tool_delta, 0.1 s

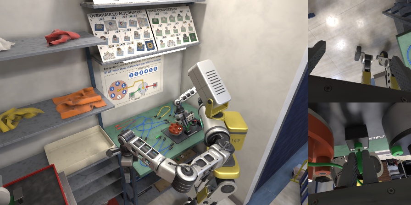R 258 968 1227, 39 82 -43, 73 1 68, 10. L -124 774 639, 0 100 0, 5 0 100, 110. Base. Camera 1043, 0 52 86, 100 1 0

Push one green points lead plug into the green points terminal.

R501501501499501500490 L500500500 B500500500
